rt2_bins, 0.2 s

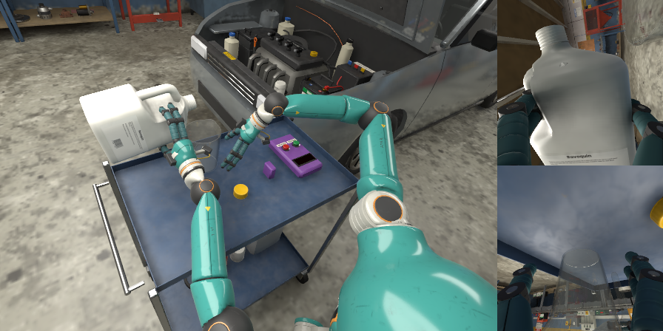R 537 -459 67, 55 15 -82, -25 97 0, 126, tips 0 -75 145, 12 74 146, -12 74 146. L 691 -337 218, 73 -65 21, 29 2 -96, 112, tips 0 76 142, 12 -58 150, -12 -49 148. Camera 381 200 676, 8 -71 -70, -97 -22 10

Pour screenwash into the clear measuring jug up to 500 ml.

0 128 128 128 128 128 128 1 128 128 128 128 128 128 128 128 128 129 127 128 132 116 128 58 128 128 128 128 128 128 128 128 128
